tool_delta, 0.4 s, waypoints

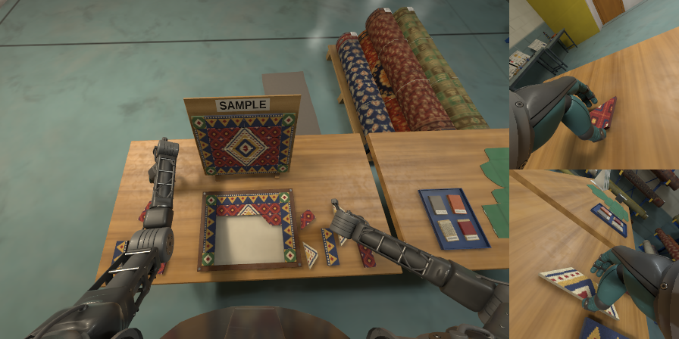R 400 786 54, 0 100 0, 100 0 3, 56, tips 15 11 124, 24 82 125, 7 82 126, -10 40 66. L -442 797 275, 0 100 -1, 85 0 52, 56, tips 15 -12 125, 23 -82 126, 6 -82 125, -10 -40 66. Base. Head 0 69. Camera 1628, 0 93 36, 100 0 0

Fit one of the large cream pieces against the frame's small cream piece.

R500500500500500500501t500500500i500500500m500500500r500500500 L500501513499501499501t500501500m500500500r500500500 B500500500
